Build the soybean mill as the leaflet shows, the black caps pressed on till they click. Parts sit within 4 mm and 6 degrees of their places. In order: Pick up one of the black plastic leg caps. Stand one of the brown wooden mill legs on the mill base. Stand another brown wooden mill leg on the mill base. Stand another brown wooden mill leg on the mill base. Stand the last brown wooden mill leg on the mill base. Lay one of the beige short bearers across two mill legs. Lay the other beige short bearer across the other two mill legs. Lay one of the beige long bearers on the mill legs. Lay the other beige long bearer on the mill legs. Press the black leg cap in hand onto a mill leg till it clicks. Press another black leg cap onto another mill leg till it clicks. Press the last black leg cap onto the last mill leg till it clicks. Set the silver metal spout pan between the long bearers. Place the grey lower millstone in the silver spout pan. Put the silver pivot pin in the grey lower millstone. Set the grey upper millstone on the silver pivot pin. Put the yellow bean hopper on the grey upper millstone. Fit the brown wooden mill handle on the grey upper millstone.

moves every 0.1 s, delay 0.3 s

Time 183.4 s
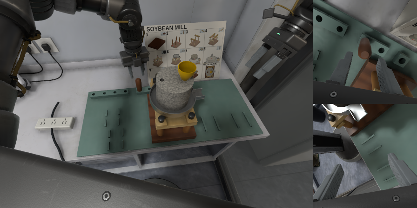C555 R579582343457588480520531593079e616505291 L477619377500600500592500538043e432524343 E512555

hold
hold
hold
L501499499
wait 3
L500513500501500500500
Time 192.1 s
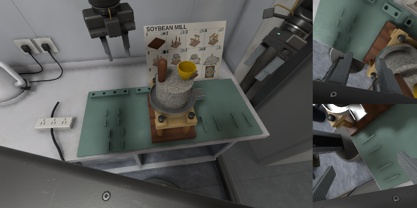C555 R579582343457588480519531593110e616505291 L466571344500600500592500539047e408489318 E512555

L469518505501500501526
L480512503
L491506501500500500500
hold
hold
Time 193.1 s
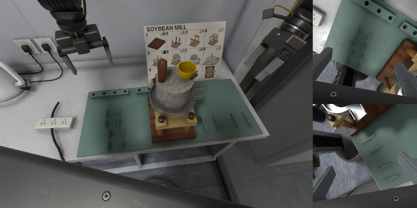C555 R579582343457588479519531593110e616505291 L445583347500600501592500539109e393497317 E512555

hold
hold
hold
hold
hold
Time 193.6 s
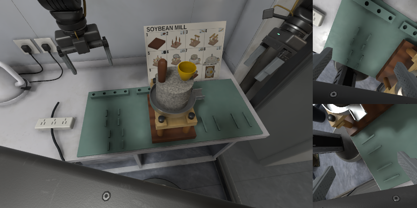C555 R579582343457588479519531593110e616505291 L445583347500600501592500539109e393497317 E512555

done
